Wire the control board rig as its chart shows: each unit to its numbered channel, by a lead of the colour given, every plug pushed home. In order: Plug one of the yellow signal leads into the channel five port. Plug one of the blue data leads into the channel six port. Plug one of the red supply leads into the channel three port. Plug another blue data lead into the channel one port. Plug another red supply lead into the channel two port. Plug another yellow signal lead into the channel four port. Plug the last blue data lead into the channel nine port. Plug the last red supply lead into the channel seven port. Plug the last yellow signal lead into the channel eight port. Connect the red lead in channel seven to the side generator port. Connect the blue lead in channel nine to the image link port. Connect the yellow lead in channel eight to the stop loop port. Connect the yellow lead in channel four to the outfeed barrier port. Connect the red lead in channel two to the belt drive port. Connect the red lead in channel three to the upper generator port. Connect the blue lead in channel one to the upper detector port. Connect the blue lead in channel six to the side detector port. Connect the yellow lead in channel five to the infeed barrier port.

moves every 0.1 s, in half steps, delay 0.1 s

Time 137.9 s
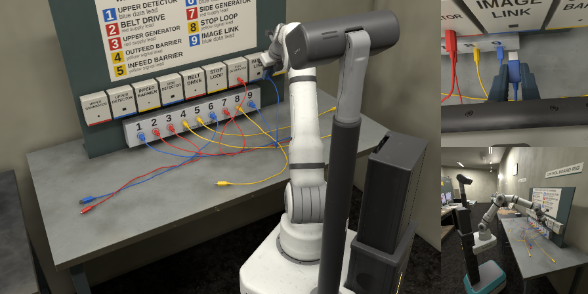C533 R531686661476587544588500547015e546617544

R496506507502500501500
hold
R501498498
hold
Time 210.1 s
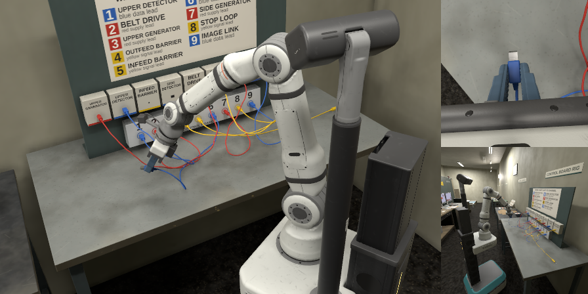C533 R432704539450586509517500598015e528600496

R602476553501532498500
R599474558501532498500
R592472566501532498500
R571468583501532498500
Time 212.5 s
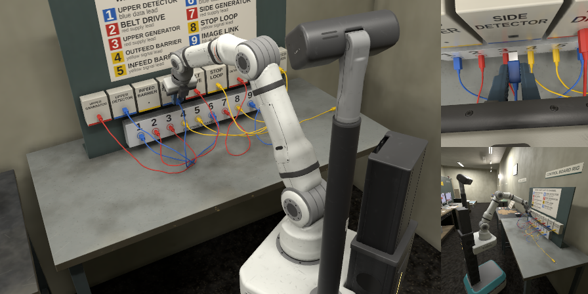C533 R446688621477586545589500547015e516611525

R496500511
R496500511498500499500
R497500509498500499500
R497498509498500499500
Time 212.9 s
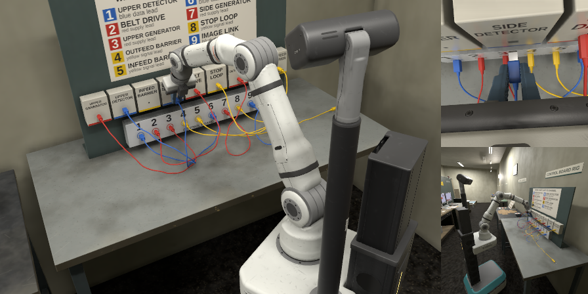C533 R446688623477587544589500546015e515613527

R496500511498500499500
R496500511498500499500
R496500511
R494500511
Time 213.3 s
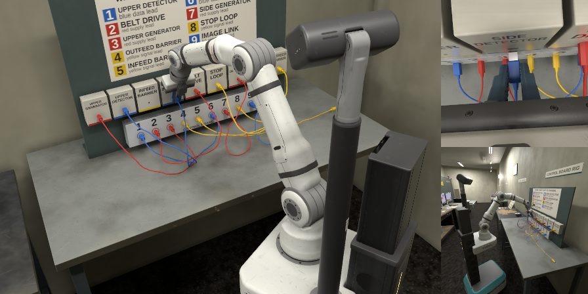C533 R445688625478588542589500547015e513614529

R494498511
R494498511
R494500513
R493500515
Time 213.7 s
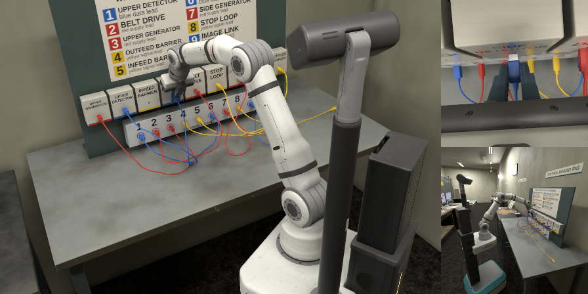C533 R444688627478588542589500546015e512616531

R494500513
R492500516
R492500518
R492500518
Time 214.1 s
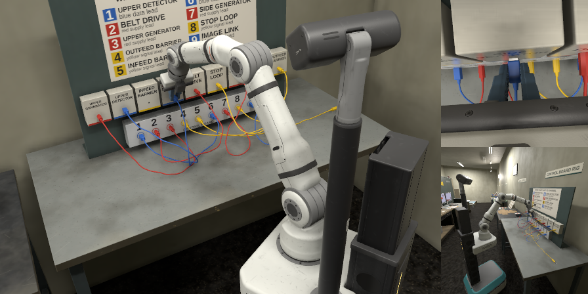C533 R443688628478588541589500546015e511617532

R494500513
hold
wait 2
R498500506
R501500498
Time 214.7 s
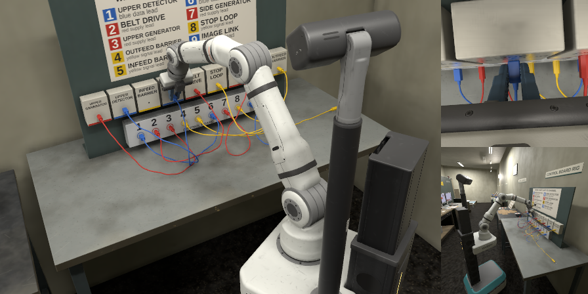C533 R443688628478589541589500546015e511617533

hold
hold
R501500498
hold
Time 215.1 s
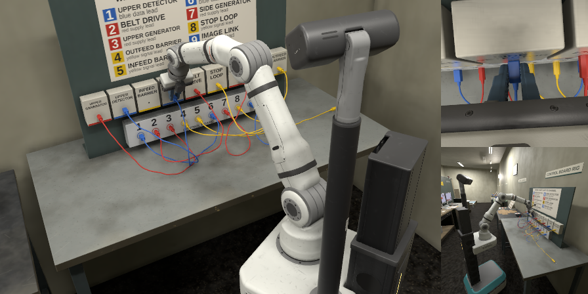C533 R443688628478588543589500546015e512616532

R501500496
hold
hold
R501498498500500500500
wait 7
R500498500500500500510
R500498500500500500509
hold
hold
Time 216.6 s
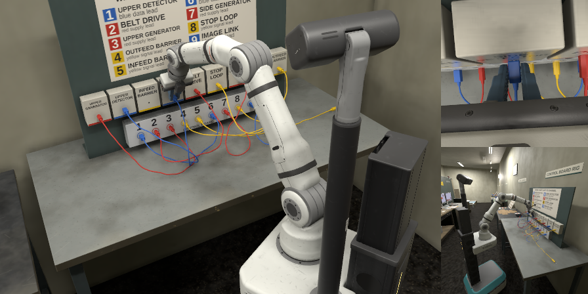C533 R443688628478588543589500546021e512616532

R503496497
R507482485
R514466471498500499500
R524456453
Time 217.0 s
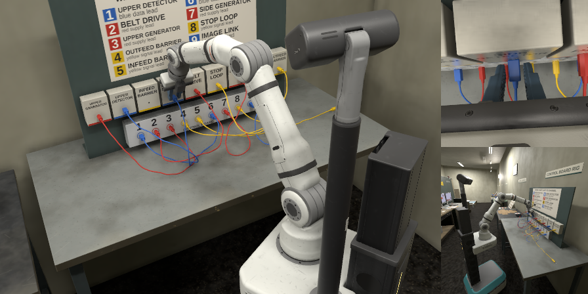C533 R443687627478588543589500546024e512615530

R535456440
R554464434500506500500
R573476438500514500497
R592490470500522500500
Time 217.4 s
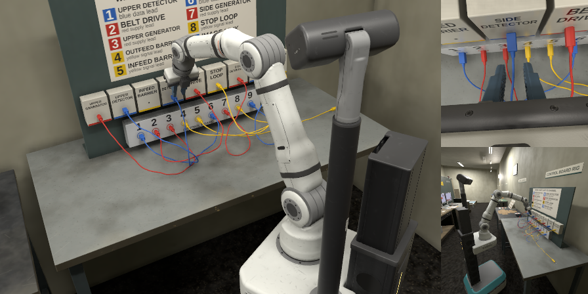C533 R451678616478588543589500545024e520608520

R606500504500524500500
R610510530498524499500
R609512541499524497500
R605514546501526498500
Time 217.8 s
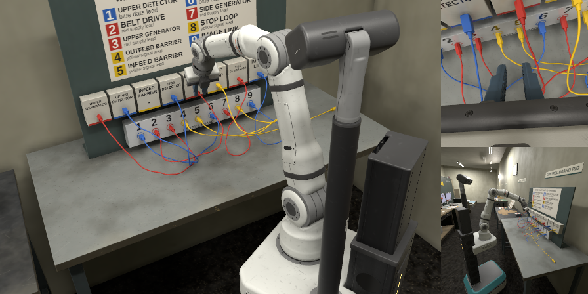C533 R471678615485588546595501531021e529603512

R604514547501526498500
R605512546500524500500
R607512546500524500500
R607514546503524499500
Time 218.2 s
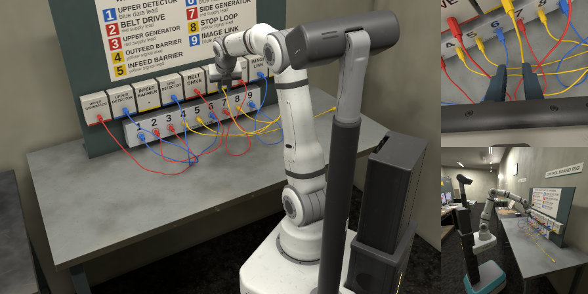C533 R493681624493588548599501513021e533603515

R605514546503526499500
R603514545501526498500
R605512546500524500500
R605514546500524500500
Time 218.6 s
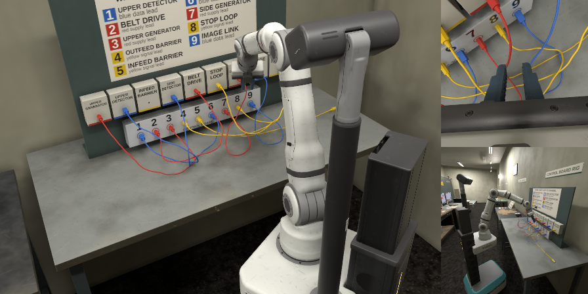C533 R515684634502587549600500495021e537605520

R606514544501524498500
R604516543501526498500
R603520545503526499500
R603526545503524499500
